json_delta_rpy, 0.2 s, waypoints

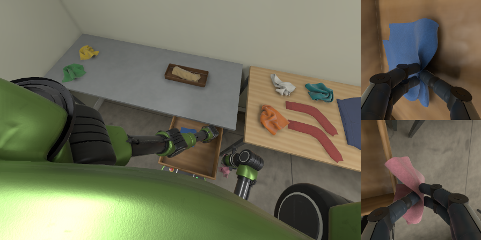R 253 -239 889, 1 -27 -96, 4 -96 27, 0, tips 0 -9 145, 12 5 147, -12 8 146. L 404 3 701, -3 64 -77, 3 -77 -64, 0, tips 0 7 146, 12 -9 147, -12 -8 147. Base. Head 18 66. Camera 89 17 1710, 39 13 -91, 30 -95 0

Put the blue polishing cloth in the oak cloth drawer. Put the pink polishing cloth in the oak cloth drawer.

{"right": {"position": {"x": -0.1, "y": 0.1, "z": 0.1}, "thumb": {"thumb_x": 0.0, "thumb_y": 8.0, "thumb_z": -4.0}, "index": {"index_x": 0.0, "index_y": -7.4, "index_z": -3.2}, "middle": {"middle_x": 0.0, "middle_y": -4.2, "middle_z": -1.7}}, "left": {"grip": 0.18, "thumb": {"thumb_x": 0.0, "thumb_y": 16.0, "thumb_z": 0.0}, "index": {"index_x": 0.0, "index_y": -13.0, "index_z": 0.0}, "middle": {"middle_x": 0.0, "middle_y": -14.0, "middle_z": 0.0}}, "base": {"forward": 0.0, "left": -0.1, "turn_left": 0.0}}
